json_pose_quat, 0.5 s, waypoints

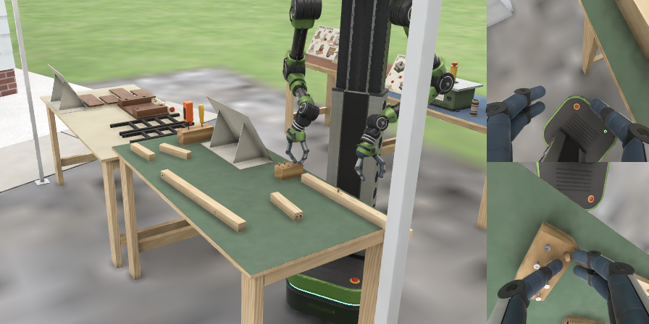R 233 -164 878, 15 20 -97, -12 98 18, 12, tips 0 -15 146, 12 15 147, -12 14 146. L 239 186 874, 23 36 -91, 56 -81 -18, 59, tips 0 38 145, 12 -38 147, -12 -38 146. Base. Camera 2385 701 1815, -81 -44 -38, -47 88 0
{"right": {"position": [0.233, -0.164, 0.878], "rotation": [0.080, -0.053, 0.991, 0.096], "gripper": 0.012, "thumb": [0.000, -0.015, 0.146], "index": [0.012, 0.015, 0.147], "middle": [-0.012, 0.014, 0.146]}, "left": {"position": [0.239, 0.186, 0.874], "rotation": [0.142, -0.937, -0.276, -0.164], "gripper": 0.059, "thumb": [0.000, 0.038, 0.145], "index": [0.012, -0.038, 0.147], "middle": [-0.012, -0.038, 0.146]}, "base": [0.000, 0.000, 0.000]}

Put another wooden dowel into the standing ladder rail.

{"right": {"position": [0.233, -0.164, 0.873], "gripper": 0.002, "thumb": [0.000, -0.010, 0.145], "index": [0.012, 0.009, 0.146], "middle": [-0.012, 0.008, 0.146]}, "left": {"rotation": [0.141, -0.937, -0.276, -0.163], "gripper": 0.060, "thumb": [0.000, 0.039, 0.145]}}
